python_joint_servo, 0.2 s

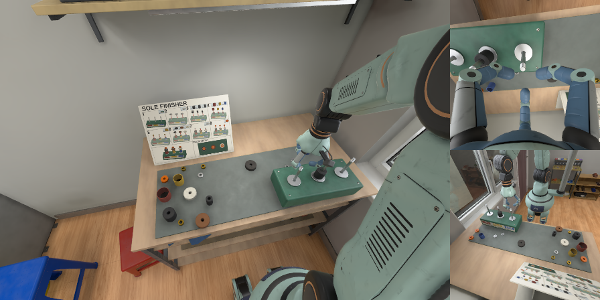R joints 24 9 118 4 47 -81, 356 -161 1022, 0 0 -100, 58 82 0, 39, tips 0 -27 133, 24 14 133, -24 14 133. Torso joints 286. Base. Camera 47 194 1534, 63 -13 -76, -21 -98 0
arm.servo_j([0.419, 0.153, 2.064, 0.064, 0.813, -1.413])
arm.gripper.move(0.039)
arm.move_thumb(0.000, -0.027, 0.133)
arm.move_index(0.024, 0.014, 0.133)
arm.move_middle(-0.024, 0.014, 0.133)
torso.move(0.286)
base.move(0.000, 0.000, 0.000)

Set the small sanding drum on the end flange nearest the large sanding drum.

arm.servo_j([0.295, 0.135, 2.125, 0.058, 0.769, -1.288])
arm.move_thumb(0.000, -0.028, 0.133)
